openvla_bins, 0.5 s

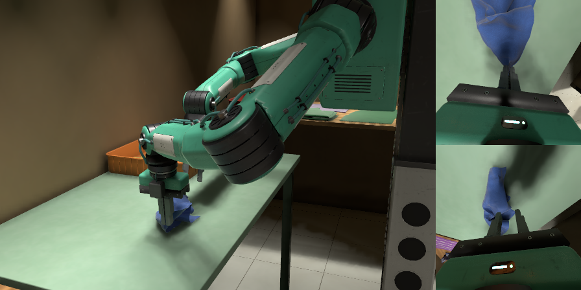R -71 90 1194, -8 100 3, 96 8 25, 30. L -124 181 1036, 4 95 32, 93 9 -35, 2. Base. Camera 489, -1 -97 -26

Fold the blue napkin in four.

132 137 121 148 193 124 70 130 134 112 128 128 128 8 128 128 128
